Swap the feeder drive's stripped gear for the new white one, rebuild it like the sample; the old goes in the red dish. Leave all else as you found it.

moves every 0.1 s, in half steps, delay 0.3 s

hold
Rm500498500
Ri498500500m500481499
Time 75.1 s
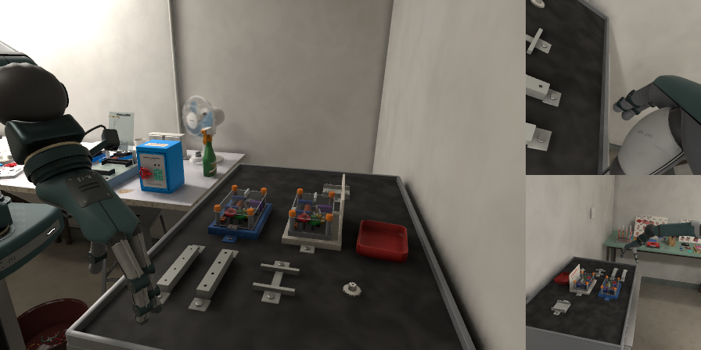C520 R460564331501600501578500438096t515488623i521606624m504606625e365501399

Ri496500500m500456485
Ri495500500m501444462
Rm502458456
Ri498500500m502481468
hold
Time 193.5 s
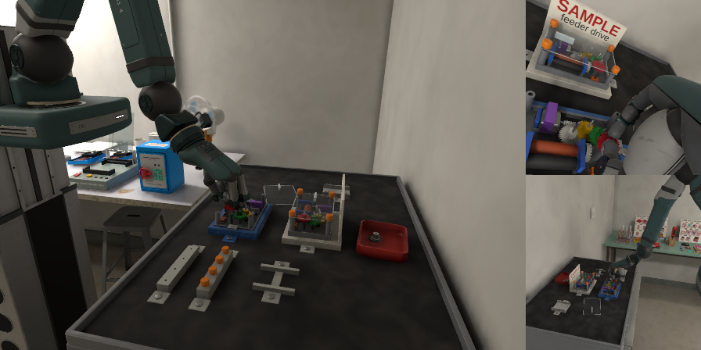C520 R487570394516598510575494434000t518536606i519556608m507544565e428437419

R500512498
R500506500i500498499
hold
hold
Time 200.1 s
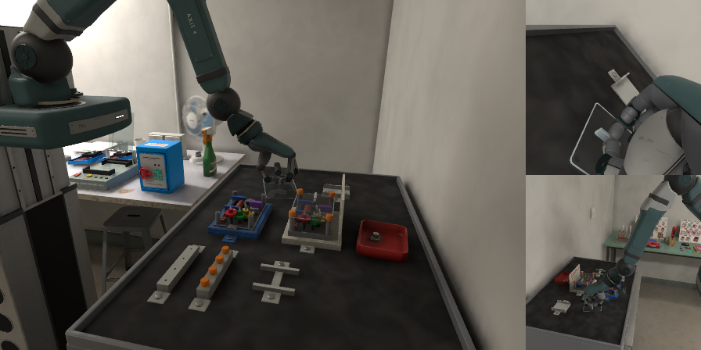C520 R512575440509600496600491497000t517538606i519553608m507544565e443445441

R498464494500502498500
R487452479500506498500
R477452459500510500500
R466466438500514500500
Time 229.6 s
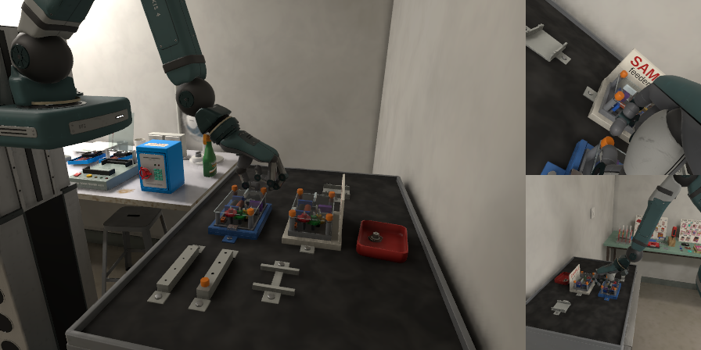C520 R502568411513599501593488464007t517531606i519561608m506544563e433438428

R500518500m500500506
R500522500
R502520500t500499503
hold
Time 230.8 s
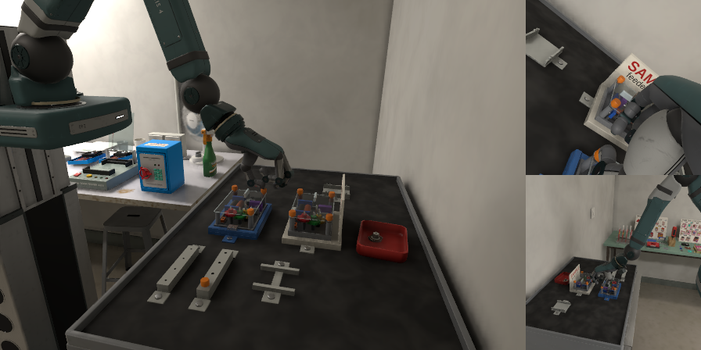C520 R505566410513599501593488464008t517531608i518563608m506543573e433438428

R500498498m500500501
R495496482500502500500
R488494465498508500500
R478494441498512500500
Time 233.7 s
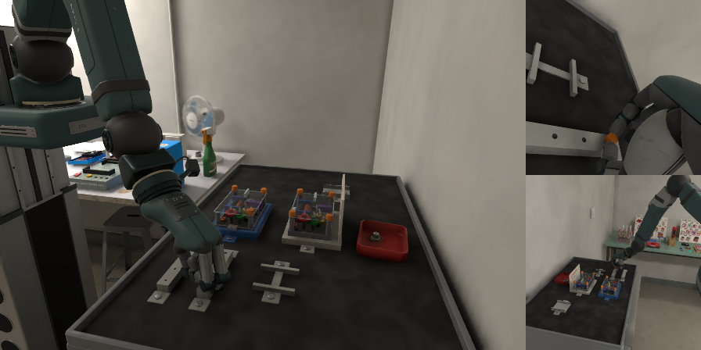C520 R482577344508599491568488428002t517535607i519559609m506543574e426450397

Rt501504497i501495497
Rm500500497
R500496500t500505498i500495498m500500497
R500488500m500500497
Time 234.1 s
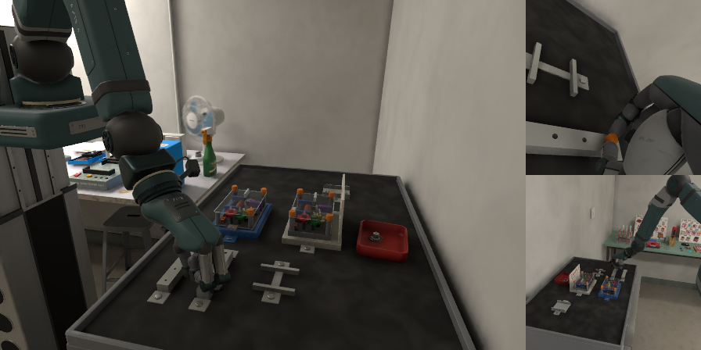C520 R482577344508599491568488428002t518534606i519557607m506544572e426450397

R500480500m500500497
R500472500m500500497
R500474500
Ri501495498m500500497
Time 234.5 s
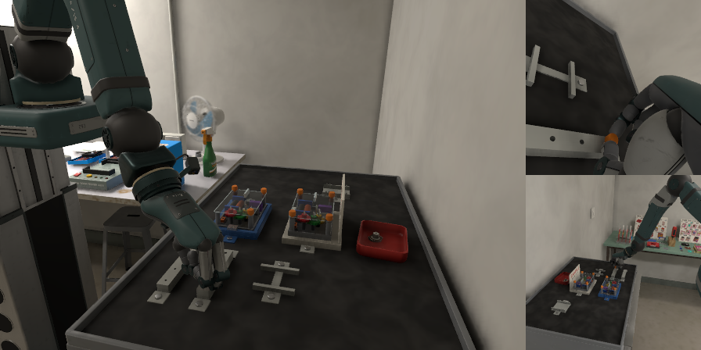C520 R482575344508599491568488428000t518535606i519557607m506544569e426449397

hold
hold
R500482504m500501498
R499466516500498500500
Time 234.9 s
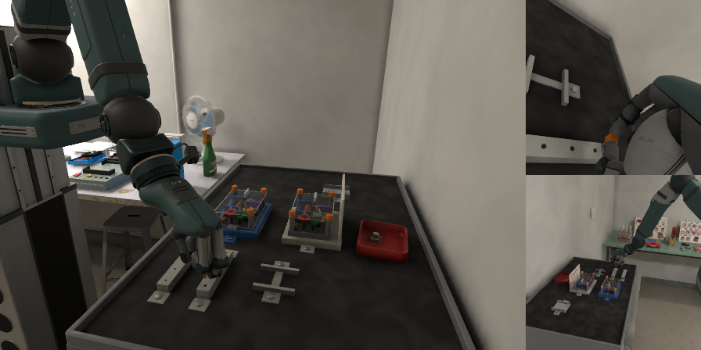C520 R482571344508599491568488428000t517535606i519557607m507544565e424446399

R499466542500494500500
R499474570500490500500
R500486588500486500500
R499496598500484500500
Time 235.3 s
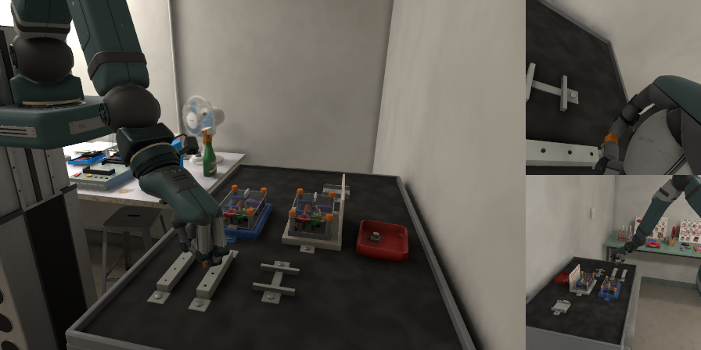C520 R481566348509599491570488430001t517535606i519557607m507545563e422442403

R499500602500482500500
R501502602502482500500
R501502596502484500500
R502502586502484500500
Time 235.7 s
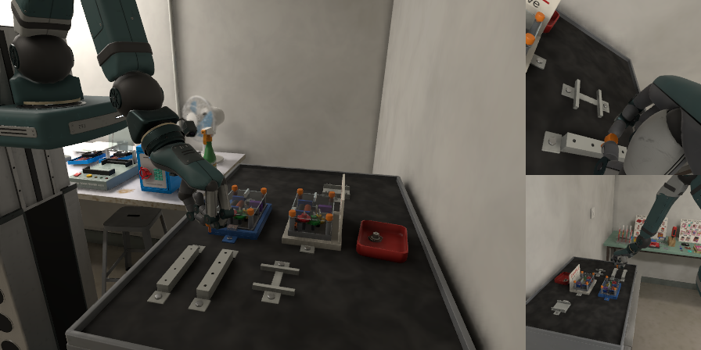C520 R481564369510599492578487438001t517535606i519557607m507545563e421436412

R501504568502486500500
R501504546500490500500
R502510524
R503514510
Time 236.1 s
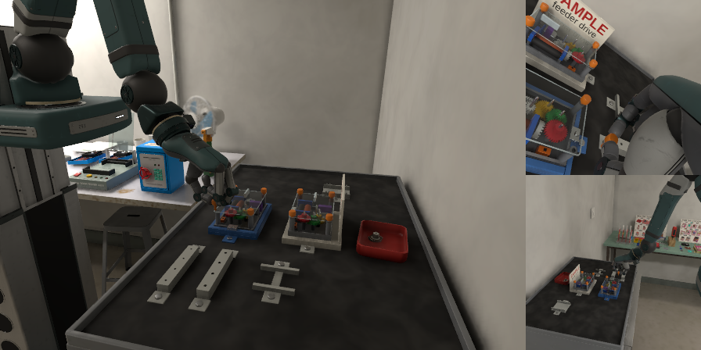C520 R480565386511599493584487447001t517535606i519557607m507545563e422434418

R502514504502500500500
R502512502
hold
R500504500
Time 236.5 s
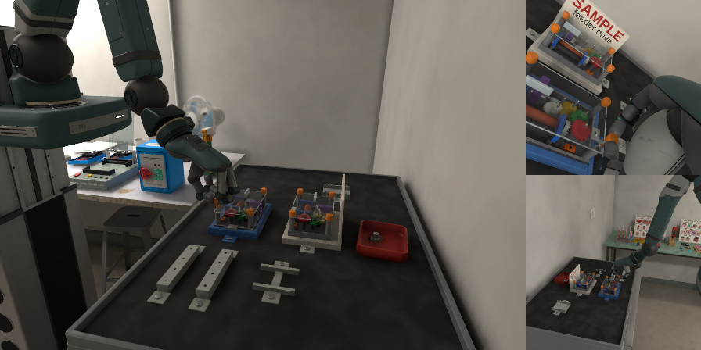C520 R481567390511599493585487449001t517535606i519557607m507545563e424434419

hold
hold
R500488500
R500476498
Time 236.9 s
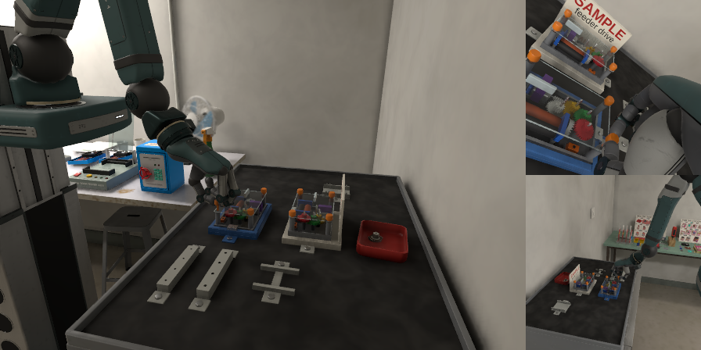C520 R481568390511599494585487449001t517535605i519557607m507545563e425435418

R498480498
hold
hold
hold
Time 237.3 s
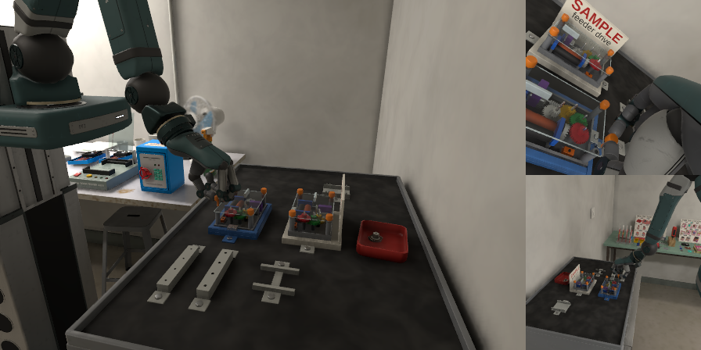C520 R481564390511599494585488449001t517535606i519557607m507545563e422433420

R500510500
R500518498500500500500
R502518498
R500512498
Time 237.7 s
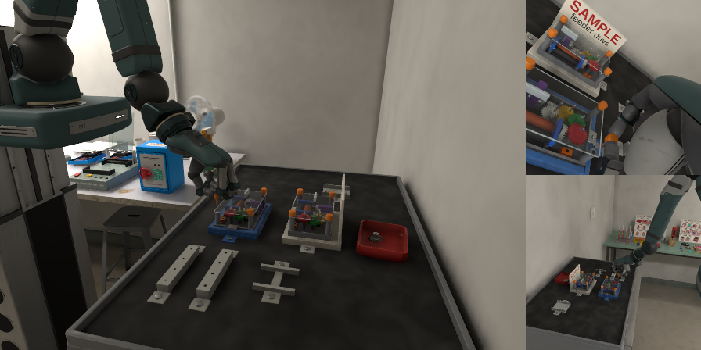C520 R481565390511599494585488449001t517535606i519557607m507545563e423434419

R498506500
R500502500
hold
hold
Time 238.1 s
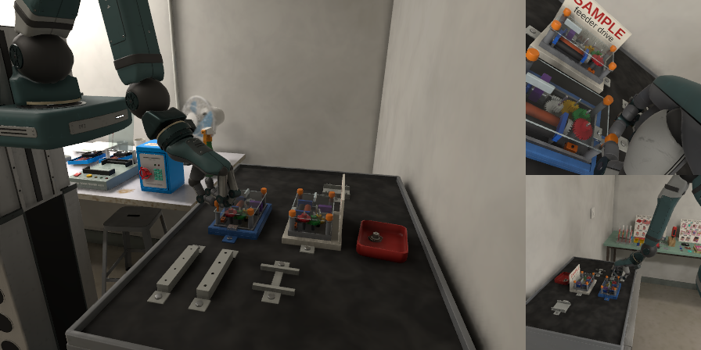C520 R481568389511599494585488449001t517535606i519557607m507545563e425436418

R500506500
R500512502
R500510502
hold
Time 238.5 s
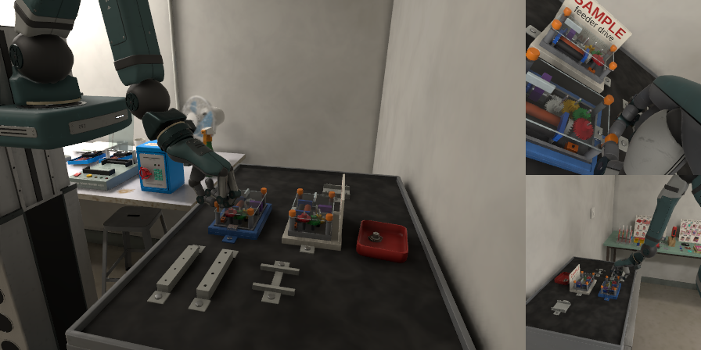C520 R481569389511599494585488449001t517535606i519557607m507545563e426436418

hold
R500500500
Rt501503499i501496498
Rt500501500i500499500
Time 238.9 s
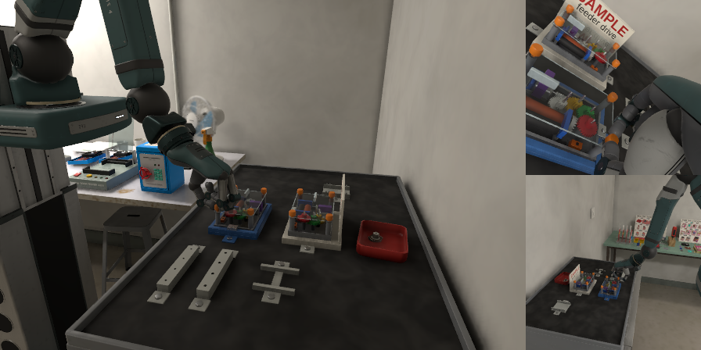C520 R481570390511599494585488449001t517535606i519557607m507545563e427437417

Rt500499500i500501500
Rt500496501i499503500
Rt500497500i500503500
hold
Rt501500500i500502500m500499503
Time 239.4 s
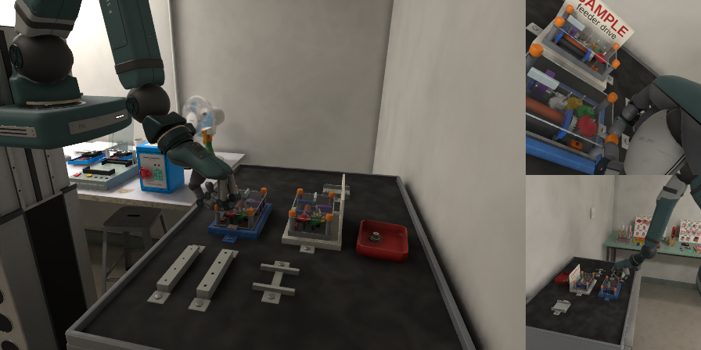C520 R481570390511599494585488449002t517534606i519557608m507545563e427437417

Rm500500506
Ri499502500m500500506
Rm500500506
Rm500499505
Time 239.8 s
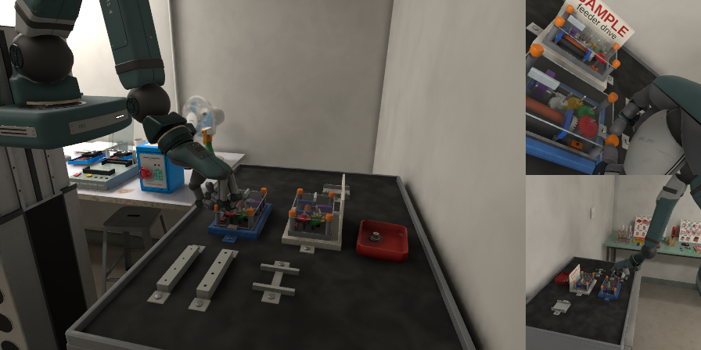C520 R481570390511599494585488449006t517531606i518561608m507544565e427437417

R500498500m500500502
R500488500m500500502
R500480498m500500502
R508482495
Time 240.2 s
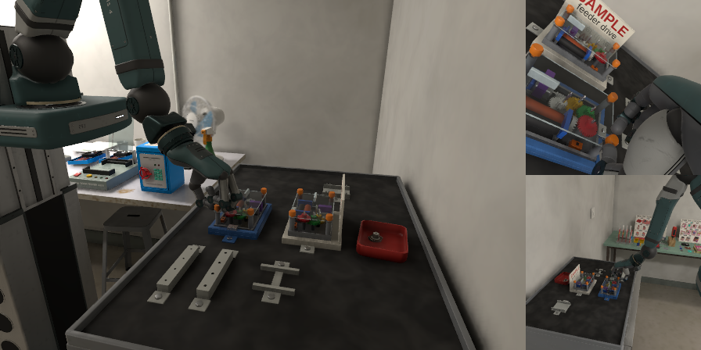C520 R481570390511599494585488449007t518532606i518562608m507544571e427437417

R515492491
R512506493
R504516498
R498520500
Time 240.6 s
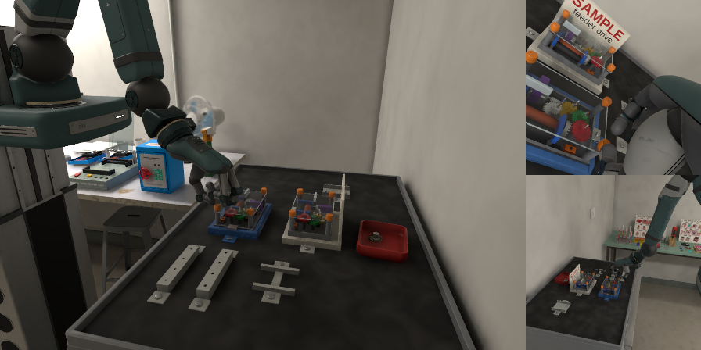C520 R481567389511599494585487449007t518532606i518563608m507543574e424435419

R498522500
R500520500
hold
R504506498t500497505
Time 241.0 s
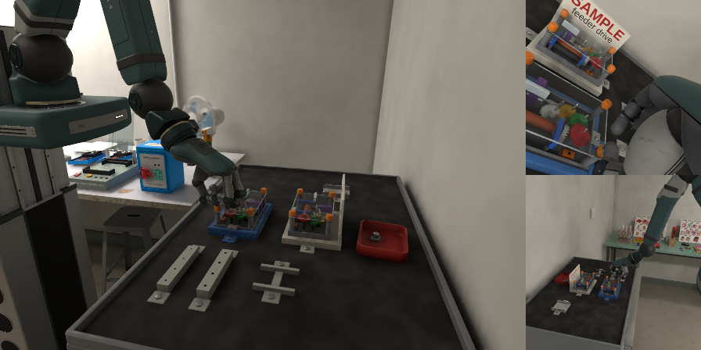C520 R482568388511599494585487449005t517534603i518563608m507543574e426437417

R504496496t500496506
R504488496t501496506
R502484498t501496505
R502488500t500498502
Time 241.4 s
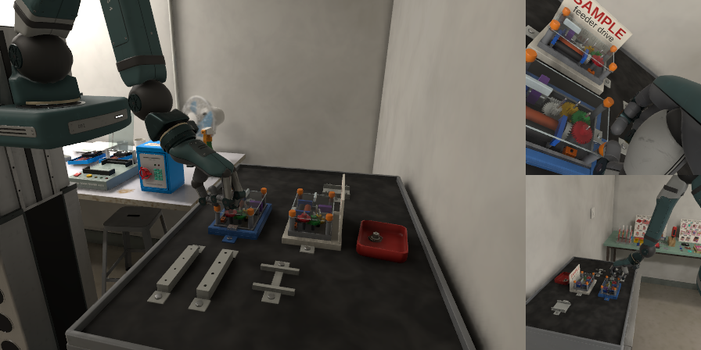C520 R483568388511599494585488449005t517533604i518563608m507543574e425436418

R500496500t500501499
Rt500502497
hold
R500498500
